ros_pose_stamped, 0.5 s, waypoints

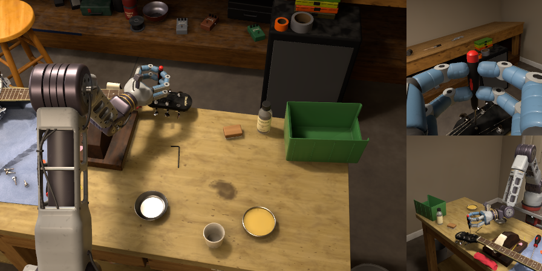R 982 1 183, 92 -39 -10, -40 -90 -17, 9, tips 18 -13 130, 18 12 130, -18 9 131, -18 -10 131. Base. Camera 4 -371 1194, 60 15 -79, 21 -98 -2
pose: {position: {x: 0.9821, y: 0.0014, z: 0.1831}, orientation: {x: 0.712, y: -0.207, z: 0.666, w: 0.078}}
gripper: {position: 0.0088}
thumb: {thumb_x: 0.0180, thumb_y: -0.0130, thumb_z: 0.1298}
index: {index_x: 0.0184, index_y: 0.0118, index_z: 0.1299}
middle: {middle_x: -0.0184, middle_y: 0.0090, middle_z: 0.1311}
ring: {ring_x: -0.0184, ring_y: -0.0103, ring_z: 0.1307}
base: {forward: 0.0000, left: 0.0000, turn_left: 0.000}

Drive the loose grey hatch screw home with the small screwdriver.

pose: {position: {x: 0.9843, y: 0.0049, z: 0.1842}, orientation: {x: 0.699, y: 0.024, z: 0.696, w: -0.161}}
gripper: {position: 0.0000}
thumb: {thumb_x: 0.0184, thumb_y: 0.0035, thumb_z: 0.1175}
index: {index_x: 0.0194, index_y: -0.0150, index_z: 0.1078}
middle: {middle_x: -0.0174, middle_y: -0.0132, middle_z: 0.1152}
ring: {ring_x: -0.0174, ring_y: 0.0145, ring_z: 0.1107}
base: {forward: -0.0001, left: 0.0003, turn_left: 0.000}
